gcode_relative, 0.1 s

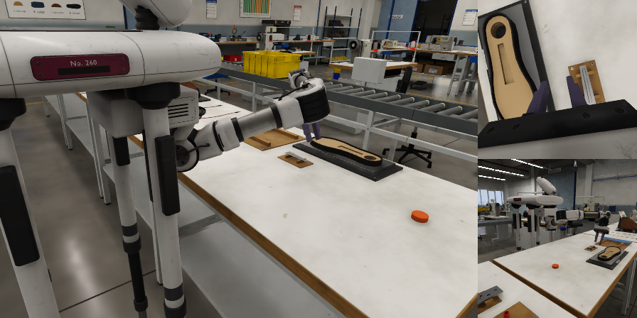R 762 -19 935, -1 -46 -89, -100 4 -1, 34. Base. Camera -129 -740 1320, 56 73 -39, 80 -60 2

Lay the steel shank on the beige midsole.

G91 G1 X-15.4 Y7.9 Z-4.8
